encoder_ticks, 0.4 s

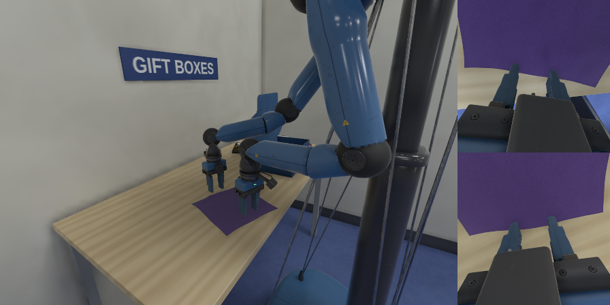R joints -38 28 51 2 -81 -124, 474 102 43, -3 1 -100, 32 95 0, 43. L joints -13 -27 113 0 -85 -5, 270 171 43, 4 -1 -100, -32 -95 0, 44. Torso joints 797. Base. Camera -65 743 471, 56 -77 -31, -82 -57 -4
1615,2370,2632,2068,1130,641,43,1899,1745,3339,2051,1086,1988,44,797,0,0,2048

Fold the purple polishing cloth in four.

1614,2392,2548,2068,1193,639,43,1899,1753,3286,2051,1131,1987,44,797,0,0,2048
